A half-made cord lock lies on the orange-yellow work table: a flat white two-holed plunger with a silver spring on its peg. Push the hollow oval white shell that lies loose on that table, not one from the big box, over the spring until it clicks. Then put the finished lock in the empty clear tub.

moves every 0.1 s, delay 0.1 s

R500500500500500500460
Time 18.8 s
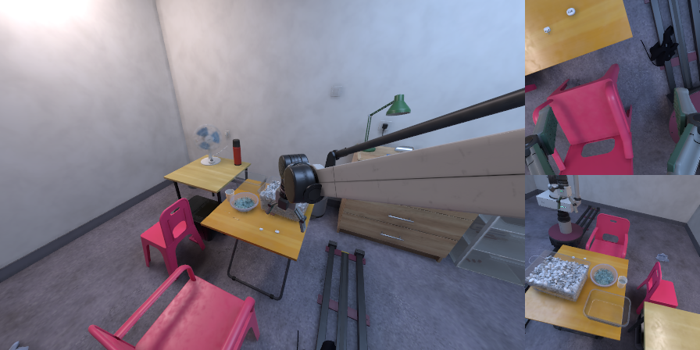C529 R521620375498599512583509445126e542504257

R499502504501505501460
R496506509501512504460
R494510514502518506460
R493512516502521507460
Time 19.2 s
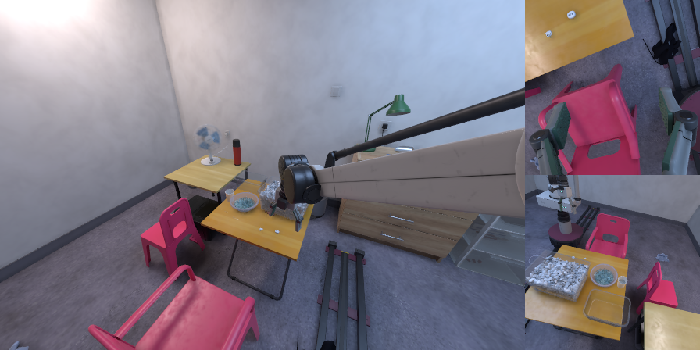C529 R520621377496599513578511439096e542504258

R493513517503523507460
R493513518503524507460
R493513518503524507472
R493513518503523507500
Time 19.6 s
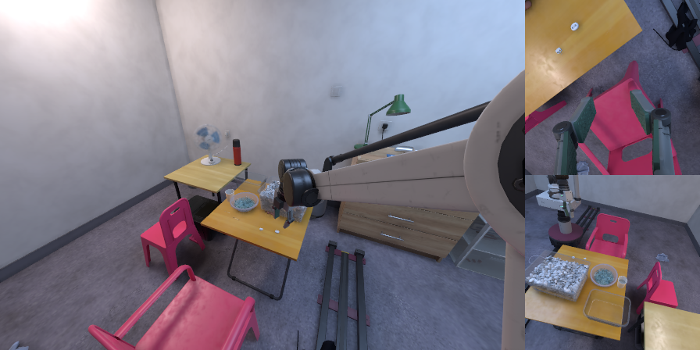C529 R518625382493598517559518421038e542506262

R493514518503523507500
R493514518503523507500
R492514518503524507500
R493514518502524507500
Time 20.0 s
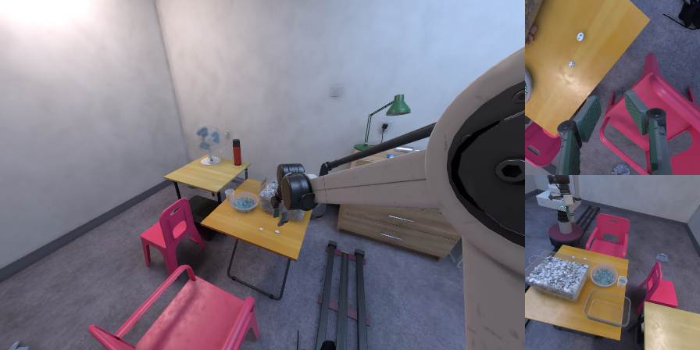C529 R515630389490597523531525408032e540509268

R493514518503524507500
R493514518503523507500
R493514518503523507500
R493515518503523507500
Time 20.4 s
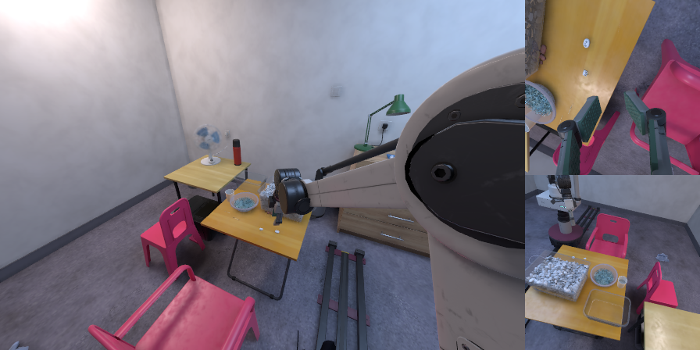C529 R513635395490595529504530405032e539512273

R493516518503524507500
R493516518503524507500
R493515518503523507500
R493515516503523507500
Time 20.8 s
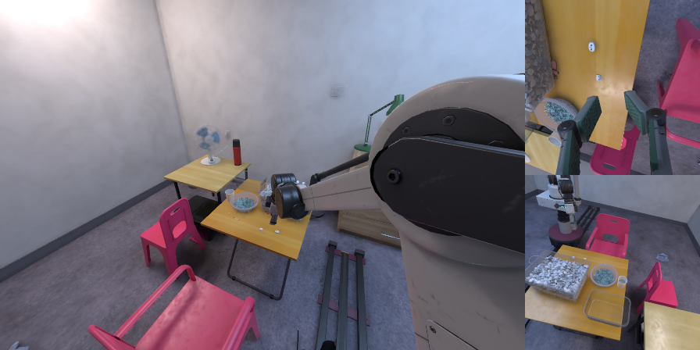C529 R511639400491594534479532407032e538514276

R494514516503523507500
R495514515503524507500
R495513515503524508500
R495513514503524507500
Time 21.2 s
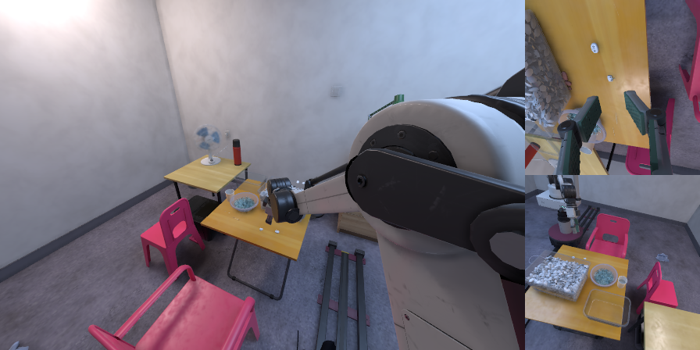C529 R509645406493591540450532419032e535518282

R495513514502523507500
R494514515502523507500
R495514515503523507500
R494514514503524507500
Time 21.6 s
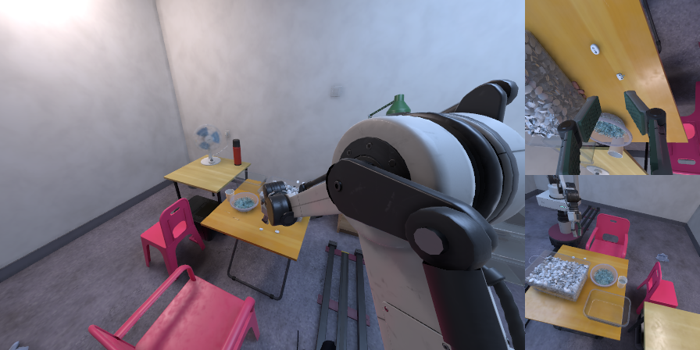C529 R507649411497590544429528436032e533522287

R495514514503524507500
R495514514503524507500
R495515515503523507500
R495515514503523507500
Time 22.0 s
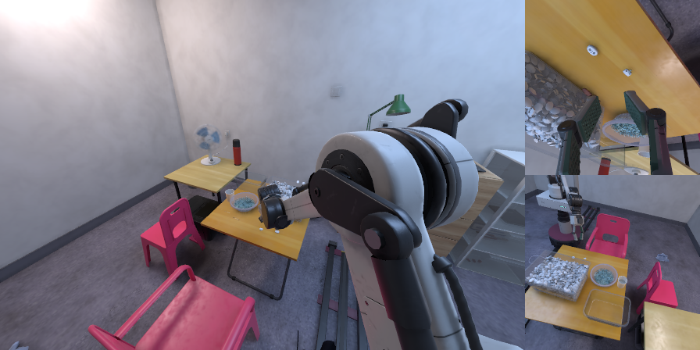C529 R506654415502588547412524459032e530527291

R495515514503523507500
R495515514503524507500
R495515514503524507500
R495515514503524507500
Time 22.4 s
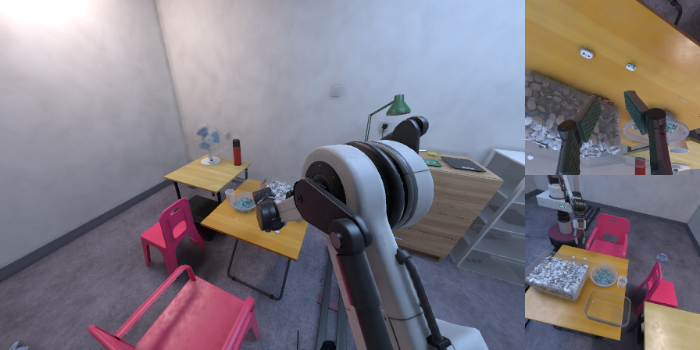C529 R504659420508587548403517484032e527532296

R495515514503523507500
R494515514503523507500
R495516514502523507500
R495516514502524507500
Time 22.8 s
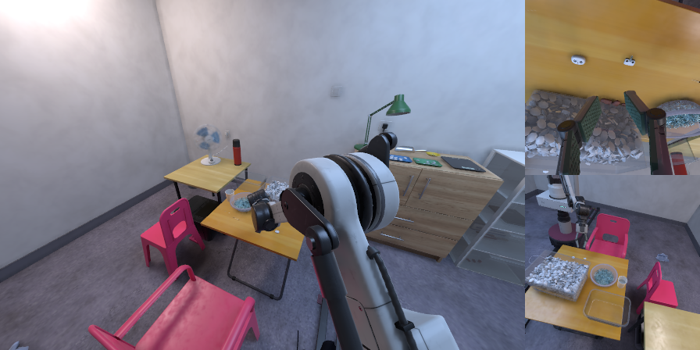C529 R502664424514587548401510511032e524538300

R495516514503523507500
R495515513503523507500
R496512510502518505500
hold
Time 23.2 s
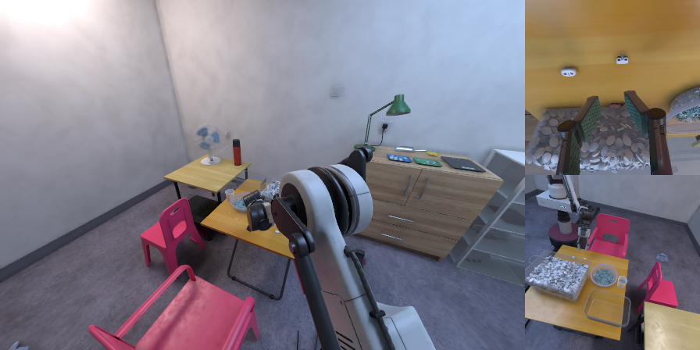C529 R501668428518587546406502533032e521543303

R499503503
R500501501
hold
hold
R498509503
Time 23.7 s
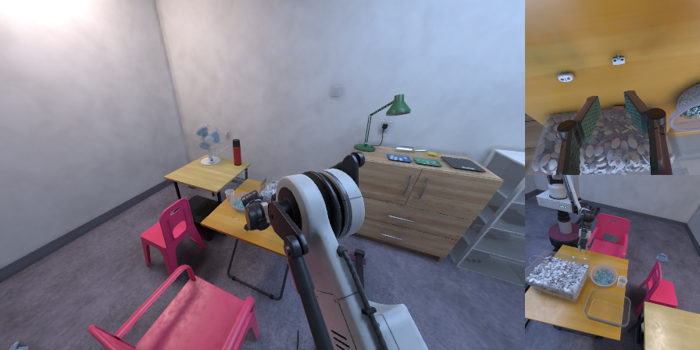C529 R500669430520587546408501539032e520546305

R497518506500501500500
R495529509
R494534510500502500500
R495532509
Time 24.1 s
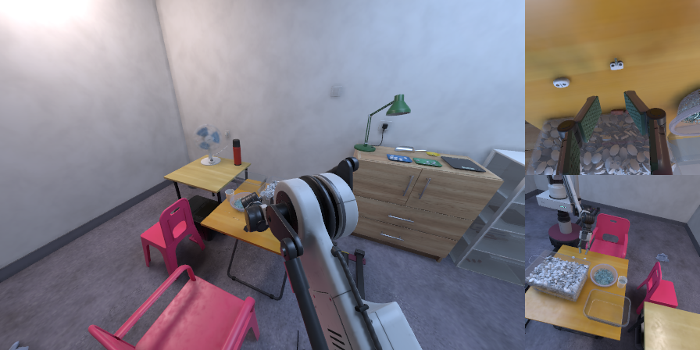C529 R500674431520587546408501540032e519550307

R496528507
R498521504
R498517502
R499511501
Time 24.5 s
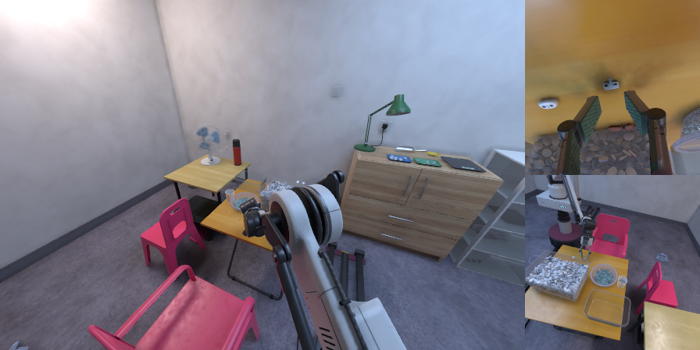C529 R498684434521587545409501541032e517559312

hold
hold
R500501500500501500500
hold
hold
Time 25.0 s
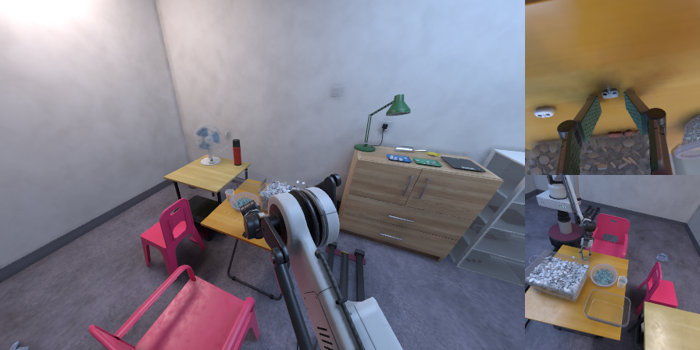C529 R498686434521587545409500541032e517560312

R500501500500500500500
hold
R500502500
R500502500500500500481
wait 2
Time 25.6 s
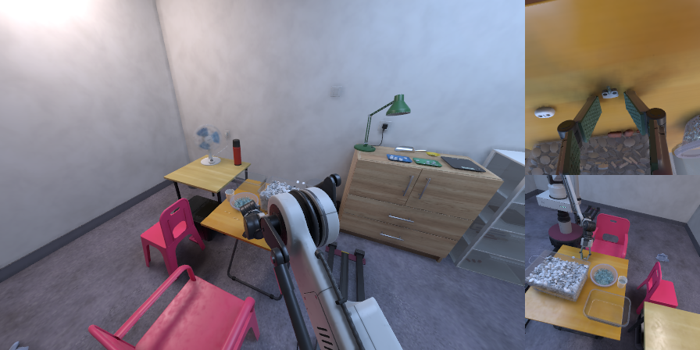C529 R498686434521586546409500541026e517560312

hold
R501502501
hold
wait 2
R506496501
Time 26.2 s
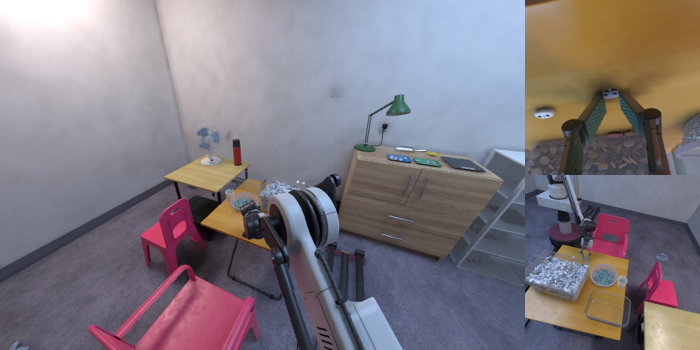C529 R498686434521587546409500541019e517560313

R513490502
R525488504
R536490506
R544494508500501500500
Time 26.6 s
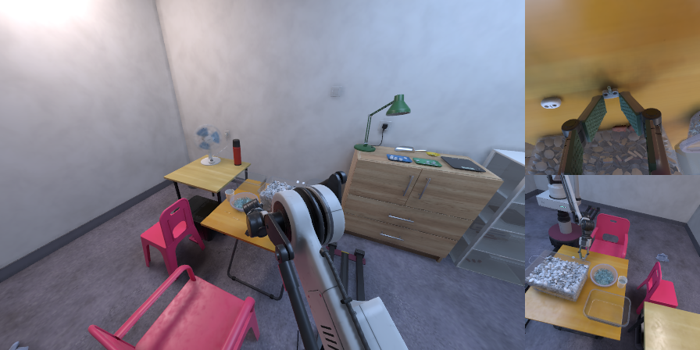C529 R504683435521587546409500541019e520557312

R547496508
R542499505
R535503501
R526507497
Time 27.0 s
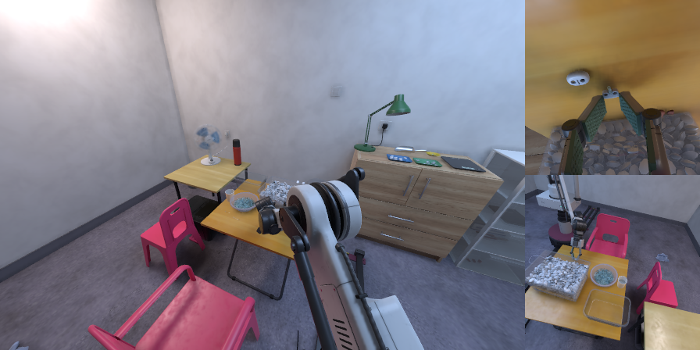C529 R518683437521587545409500542019e527556313

R519509494
R511508492
R505505491
hold
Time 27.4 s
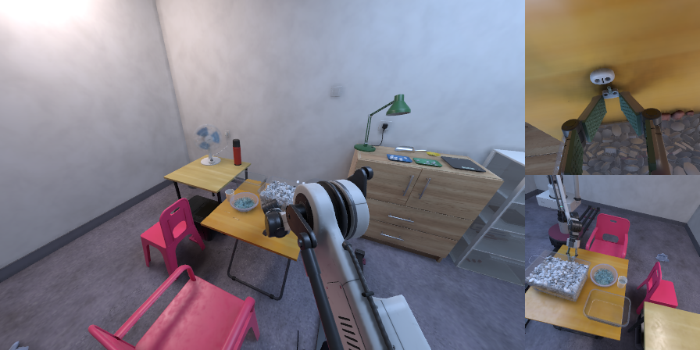C529 R523685435521586546409500542019e529555314

hold
hold
R500500499
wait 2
R500500500502502499500
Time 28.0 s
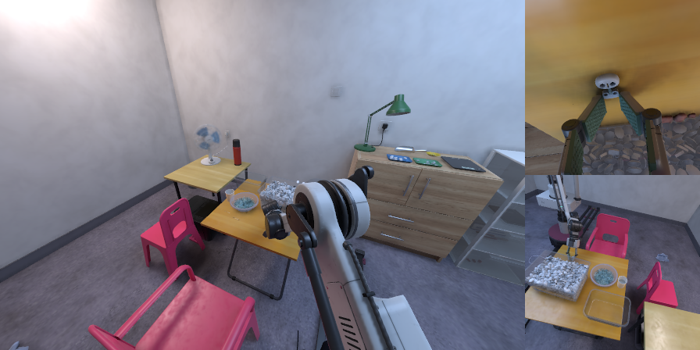C529 R523685433521587545409500542019e529555313

R500500499503503499500
R499500498503502499500
R499500497
R499500496
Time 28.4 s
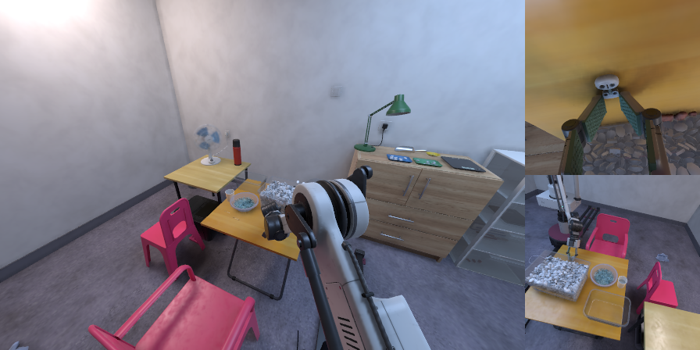C529 R523685433523585547410500544019e528555313

R498500496
hold
hold
hold
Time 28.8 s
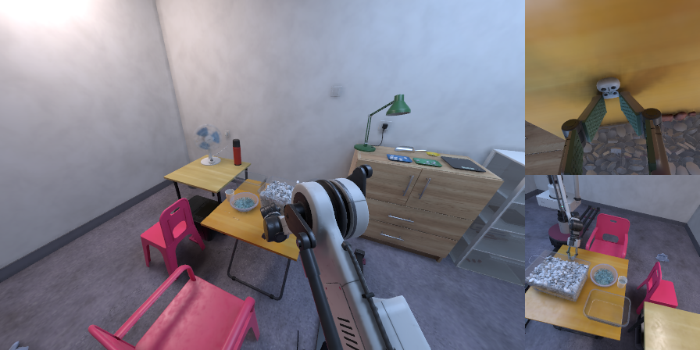C529 R522685432523585548410500544019e528554313

hold
R499500499
R499500498
R499500497
R499500497
R498500497
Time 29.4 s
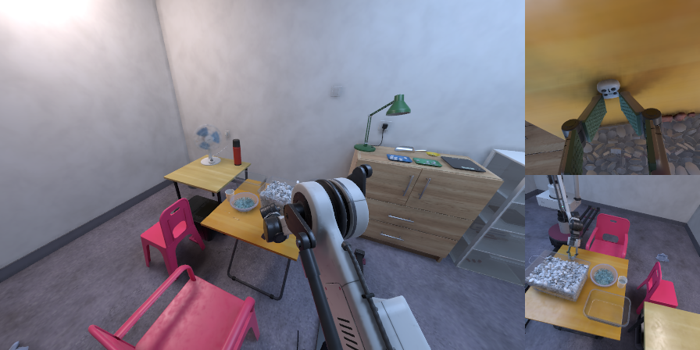C529 R522685431523585548410500544019e528554312

R498500497
R498500496
R498500496
hold
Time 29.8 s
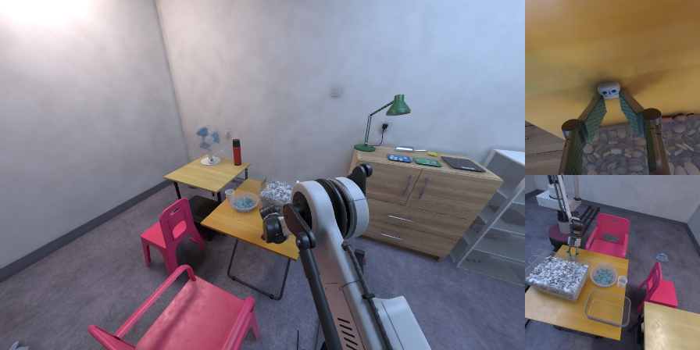C529 R522685430523585548410500544019e528553312

R499500498
hold
hold
hold
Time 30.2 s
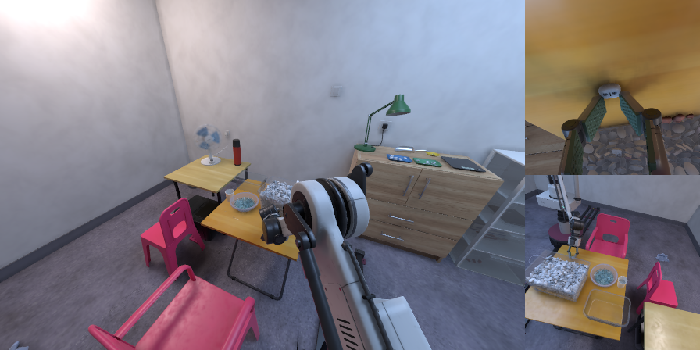C529 R521685430523585548410500544019e527553312

R500500500500500500525
hold
hold
hold
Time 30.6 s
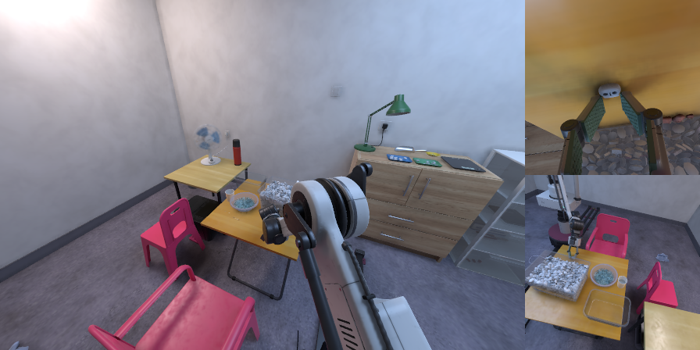C529 R521685430523585548410500544028e527553312

hold
hold
R500500500500499500500
R499499500500493499500
R499499499500485499500
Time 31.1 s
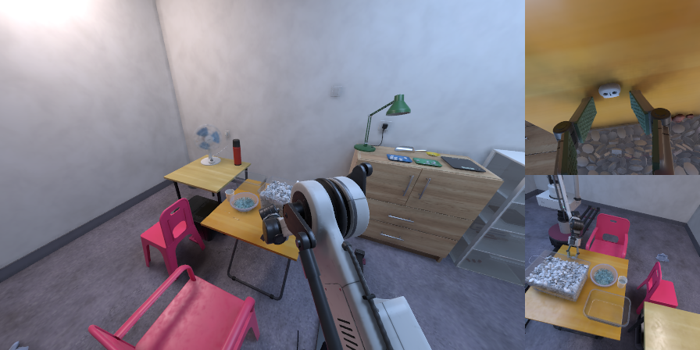C529 R521685430523585548410500544044e528553312

R499498499499479500500
R500498498499476500500
R500497499499475500500
R499497498500475500500
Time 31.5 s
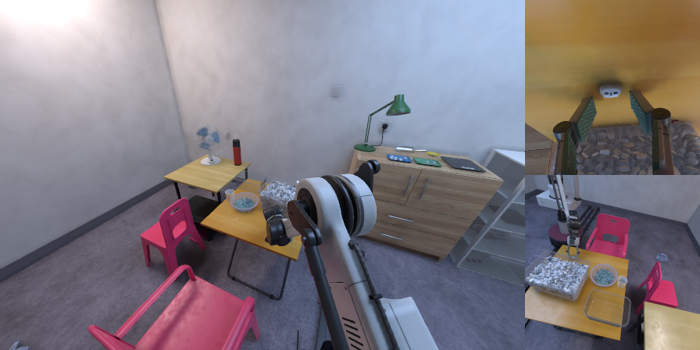C529 R521685429512585551403501522044e531550311

R499498499500475500500
R499499499500475500500
R499499499499475500500
R498499499499475500500
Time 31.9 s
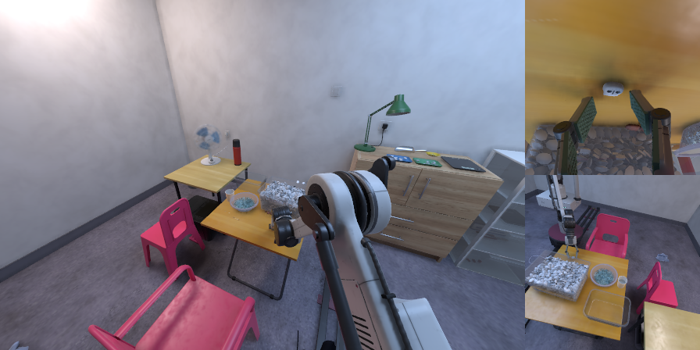C529 R521684429500585552400501498044e535549310

R499499499499475500500
R499500499500475500500
R499500499500475500500
R499500500500476500500
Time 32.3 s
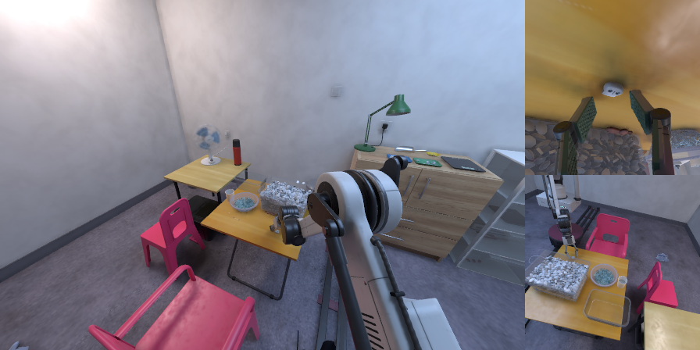C529 R520684428484586549406501467044e540549311

R498500500499475500500
R499501499499475500500
R499501499499475501500
R499501499500475501500
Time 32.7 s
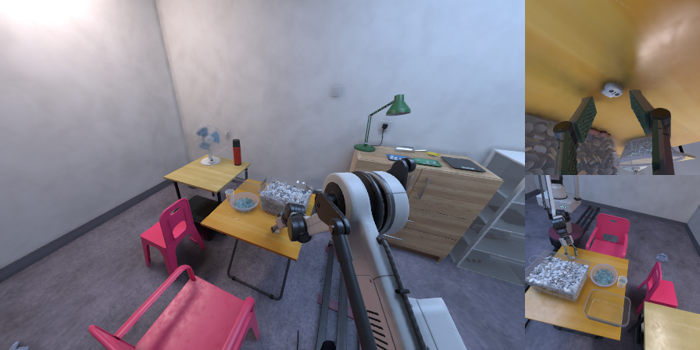C529 R520684428473586543416501445044e543550312

R499501499500475500500
R500501499500475500500
R499502499499475500500
R499503499499475500500
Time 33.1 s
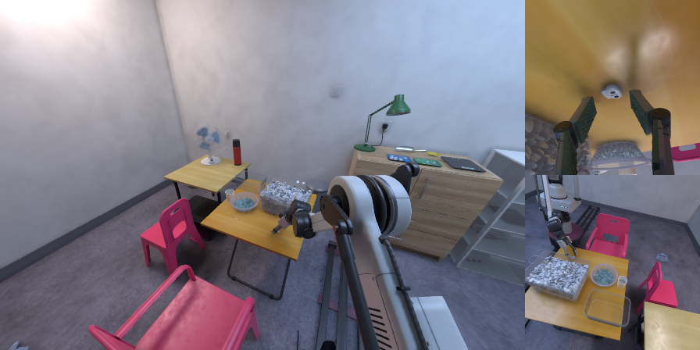C529 R519684428461586532438501422044e547554315

R499504499499476500500
R500504499499477500500
R500504499500484500500
hold
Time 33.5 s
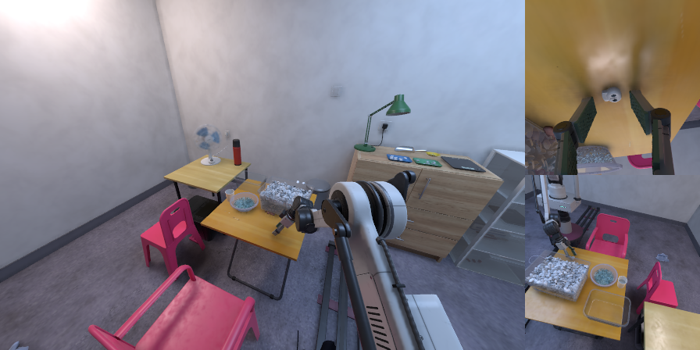C529 R519686428454587520461500408044e549559318

hold
hold
hold
R500499500500504500500
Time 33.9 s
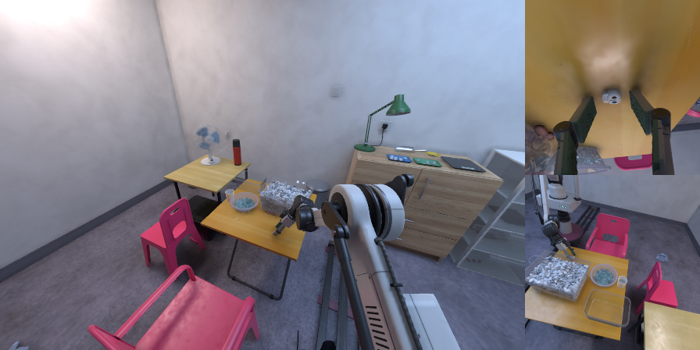C529 R519686427453587518465500406044e549560318

R500498500500508500500
R500499500500510500500
R500501500500511500500
hold
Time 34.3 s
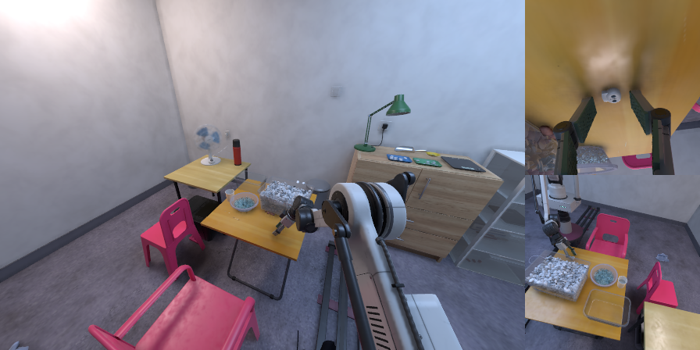C529 R519686427455587521458500409044e549558317

R500501500
hold
hold
R500500500500500500460
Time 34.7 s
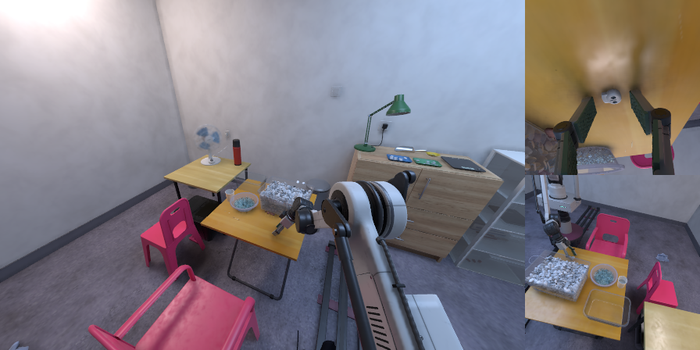C529 R519686427456587524453500412044e548557317

R500500500500500500460
R500500500500500500460
R500500500500500500469
hold
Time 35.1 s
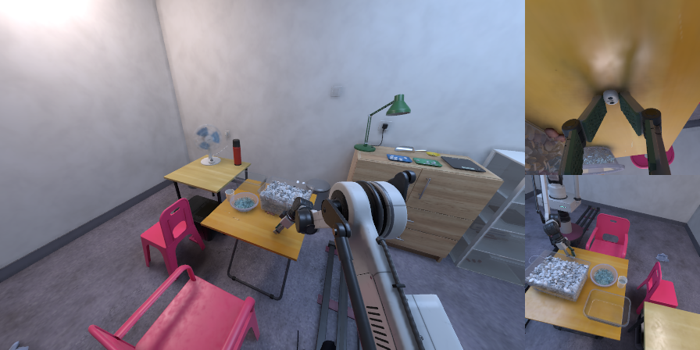C529 R519686427456587524453500412018e548557317

hold
hold
hold
R500491501500508500500
R501481501500515500500
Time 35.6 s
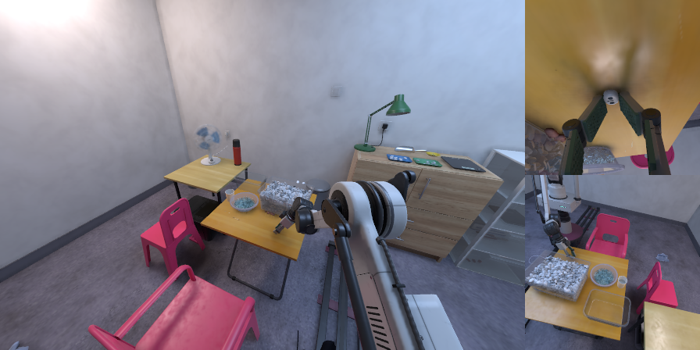C529 R519686427456587524453500412017e548557316

R501473501500521500500
R501470502500523500500
R500470503500524500500
R500470504500525500500
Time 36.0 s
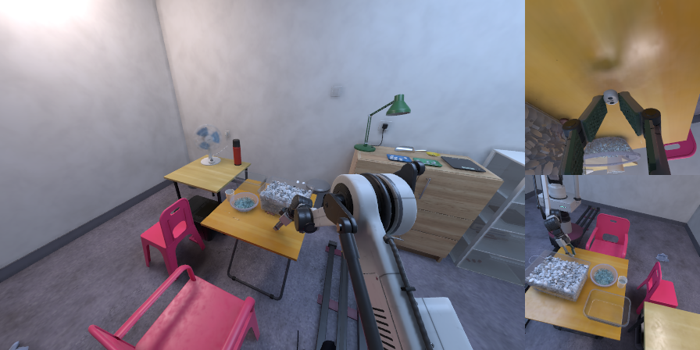C529 R519678428462587533435500424017e546548311

R500470506500525500500
R500471508501525500500
R501472509501524500500
R500473510501524500500
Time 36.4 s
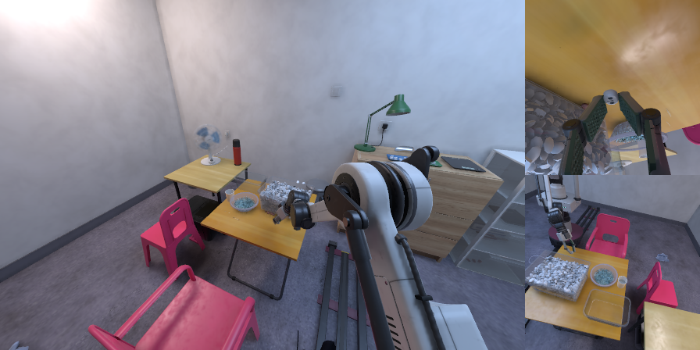C529 R520668430473587542416500446017e543540306

R500474511500524500500
R499475512500525500500
R500477513500525500500
R499477514501525499500
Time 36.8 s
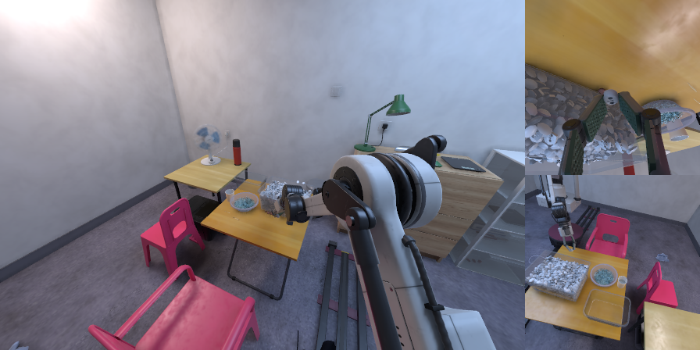C529 R520660434485587547405500470017e540537303

R499478515501525499500
R500478516501525499500
R499478517501524500500
R499479518500524500500
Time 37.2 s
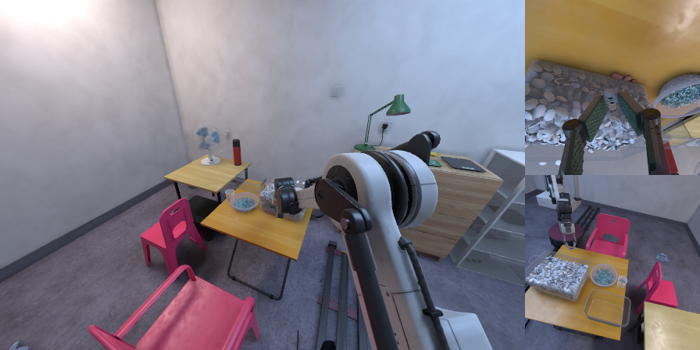C529 R519653438497587550400500494017e537536302

R499479519500524500500
R499479519500525500500
R499479518501524500500
R500481516501522500500
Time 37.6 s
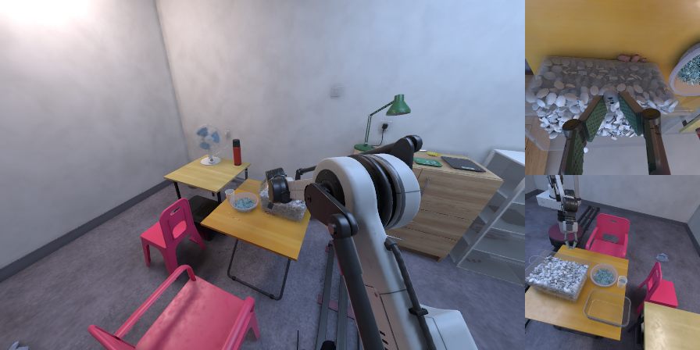C529 R519646445512587548403500525017e533539303

R499487511501515500500
hold
hold
hold
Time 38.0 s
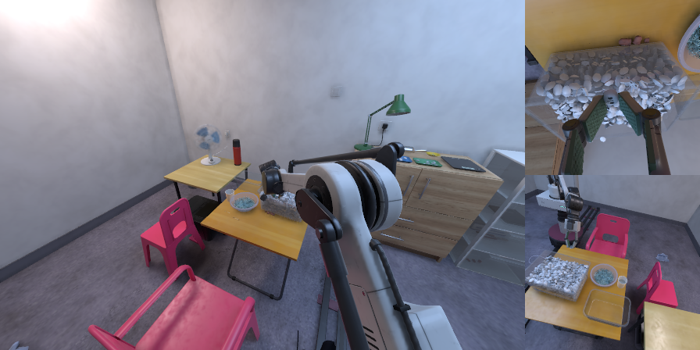C529 R519642448520587546408500540017e531541305

hold
hold
B504500502
B511500505
B520500509
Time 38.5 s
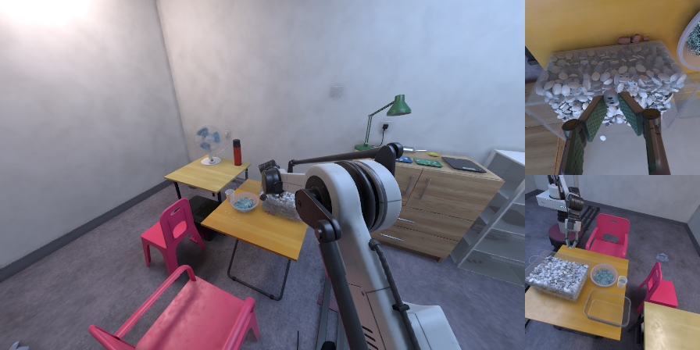C528 R519641448520586546409500541017e531541304

B528500512
B535499515
B541499519
R501500501500501500500 B548499522
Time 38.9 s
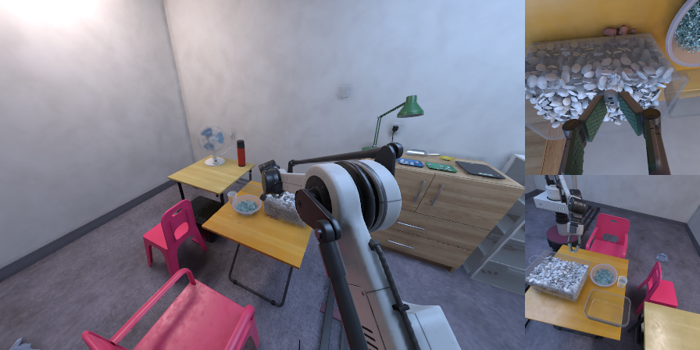C528 R519641448520586546409500541017e531541305

B554497524
B558495526
B562494528
B565493530
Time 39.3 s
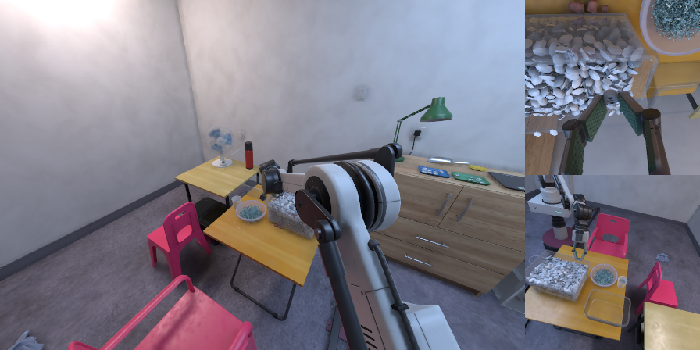C529 R519641448521586546409500541017e530542302

B567492531
B568490532
B568487532
B567486532
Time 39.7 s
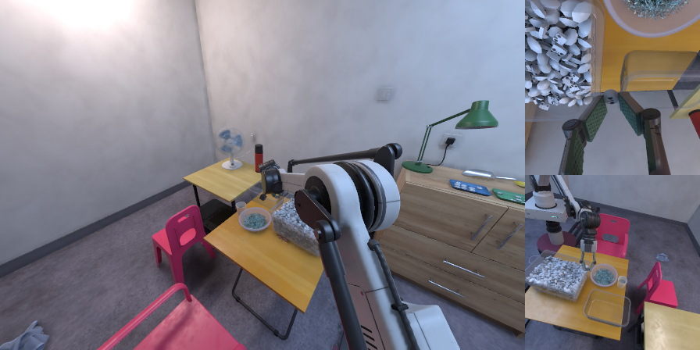C529 R519641448521586546409500542017e531542305

B565485531
B562484530
B559484529
B554483527
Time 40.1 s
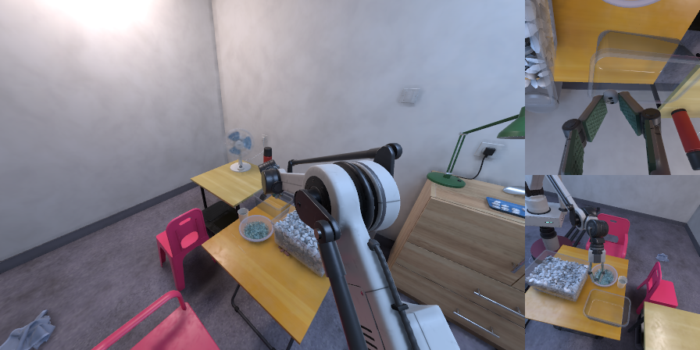C529 R519641448521587546409500541017e531542305

B549483525
B544485523
B539486520
B532487516
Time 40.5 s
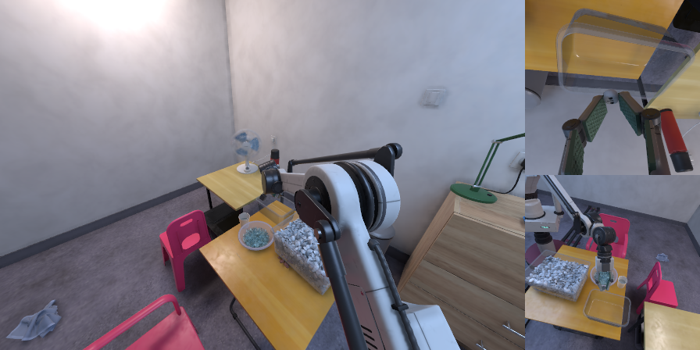C529 R519642448521586546409500542017e530542303

B525489513
B519492510
B512495507
B505498503
